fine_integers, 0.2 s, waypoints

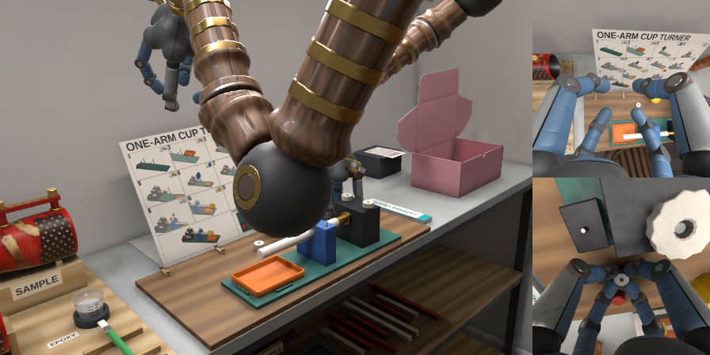R 622 -130 31, 0 0 -100, 85 53 0, 19, tips 0 -19 178, 20 0 178, 0 20 178, -19 0 178. L 678 238 391, 55 -15 -82, 55 -67 50, 53, tips 0 37 179, 36 0 179, 0 -36 179, -37 0 179. Base. Camera -145 686 515, 74 -59 -32, -63 -77 -5
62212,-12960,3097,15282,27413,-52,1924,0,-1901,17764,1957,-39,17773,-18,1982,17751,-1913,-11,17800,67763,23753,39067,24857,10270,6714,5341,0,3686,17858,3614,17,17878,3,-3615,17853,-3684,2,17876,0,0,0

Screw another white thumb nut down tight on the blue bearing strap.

62210,-12965,3102,15283,27412,-48,424,0,-949,17247,378,-39,16962,-16,546,16923,-341,-5,16887,67771,23739,39062,24860,10268,6718,5356,0,3688,17854,3630,83,17858,23,-3586,17835,-3698,-9,17872,-1,-8,-1
